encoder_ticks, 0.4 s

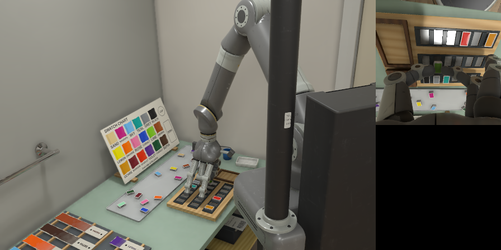R joints -2 40 15 118 -23 29 -113, 499 131 49, -3 5 -100, -68 73 6, 11, tips 0 -19 157, 30 112 167, 0 15 160, -30 111 167. Torso joints 772. Base. Camera -659 500 843, 88 -23 -41, -28 -96 -6
2023,2508,2213,3390,1791,2373,764,11,0,-19,157,30,112,167,0,15,160,-30,111,167,772,0,0,2048

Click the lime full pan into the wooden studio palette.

2021,2514,2207,3393,1785,2366,767,8,0,-19,157,30,112,167,0,13,159,-30,111,167,772,0,0,2048
